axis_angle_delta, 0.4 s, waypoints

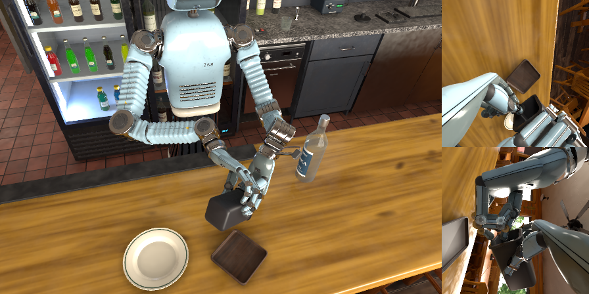R 686 -19 191, 68 -55 -49, 70 69 20, 72, tips 16 42 128, 25 131 128, 6 131 128, -11 131 123, -28 128 106. L 655 16 145, 49 -87 11, -16 3 99, 0, tips 18 -76 126, 17 -104 128, 7 -68 82, -9 -63 72, -21 -60 63. Camera 1117 -194 864, -68 21 -70, 26 96 3

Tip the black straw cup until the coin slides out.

right position: 0.3 -0.7 -0.5; rotation: 0.89 0.45 0.00 7.6; gripper: 5.7; thumb: 0.0 1.8 0.0; index: -0.1 -1.8 -0.1; middle: 0.0 -1.0 -0.1; ring: 0.0 -0.4 0.0; little: 0.0 0.0 0.0
left position: 0.0 0.0 0.0; rotation: 0.69 -0.71 -0.14 0.1; gripper: 0.0; thumb: -0.2 0.1 0.0; index: 0.0 0.1 0.0; middle: 0.0 -0.1 0.0; ring: 0.0 0.0 0.0; little: 0.1 0.0 0.1
